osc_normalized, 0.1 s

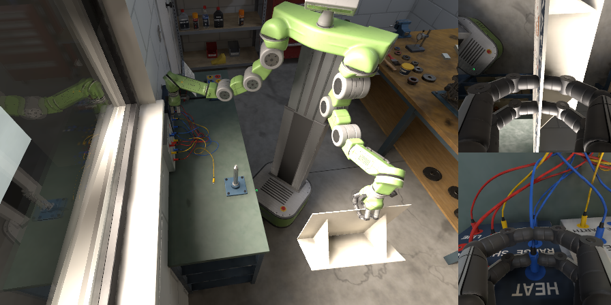R 383 -648 179, 3 -4 -100, 70 71 0, 0, tips 18 -6 130, 18 4 130, -18 9 129, -18 -11 129. L 364 493 280, 1 1 -100, 70 72 1, 0, tips 18 13 129, 18 -2 128, -18 -2 129, -18 13 129. Base. Camera 1071 376 1250, -48 -41 -78, -64 76 -1

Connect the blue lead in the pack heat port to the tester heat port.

[0.005, -0.008, 0.000, 0.000, 0.000, 0.000, 1.00, 0.000, 0.000, 0.000, 0.000, 0.000, 0.000, 0.000, 0.000, 0.000, 0.000, 0.000, 0.000, 0.000, 0.000, 0.000, 0.000, 0.000, 0.000, 1.00, 0.000, 0.000, 0.000, 0.000, 0.000, 0.000, 0.000, 0.000, 0.000, 0.000, 0.000, 0.000, 0.000, 0.000, 0.000]
